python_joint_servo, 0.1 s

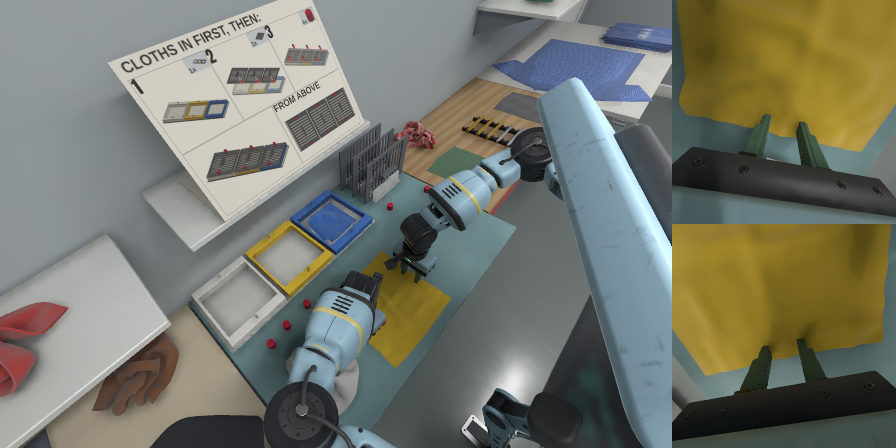R joints 121 24 -121 96 94 -62 -21, 494 -124 14, -1 0 -100, 100 -1 -1, 36. L joints 115 22 -113 93 90 -68 -20, 496 94 14, -1 1 -100, -100 1 1, 37. Torso joints 432. Base. Camera 279 320 821, 50 -42 -76, -72 -69 -9
right.servo_j([2.105, 0.422, -2.112, 1.670, 1.645, -1.078, -0.362])
right.gripper.move(0.036)
left.servo_j([2.006, 0.381, -1.970, 1.620, 1.574, -1.189, -0.344])
left.gripper.move(0.037)
torso.move(0.432)
base.move(0.000, 0.000, 0.000)

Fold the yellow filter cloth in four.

right.servo_j([2.099, 0.420, -2.113, 1.664, 1.643, -1.075, -0.364])
left.servo_j([2.001, 0.379, -1.971, 1.614, 1.571, -1.186, -0.347])
